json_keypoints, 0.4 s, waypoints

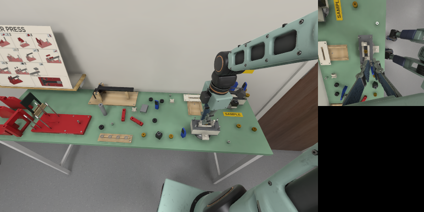R 377 58 155, 0 0 -100, -89 -45 0, 11. Base. Camera -6 157 653, 61 18 -77, 29 -96 0
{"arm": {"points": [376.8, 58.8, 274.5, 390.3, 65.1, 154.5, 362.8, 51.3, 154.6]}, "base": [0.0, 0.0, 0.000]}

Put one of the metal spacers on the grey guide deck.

{"arm": {"points": [369.2, 84.8, 258.5, 377.6, 89.8, 138.5, 359.9, 80.5, 138.5]}}
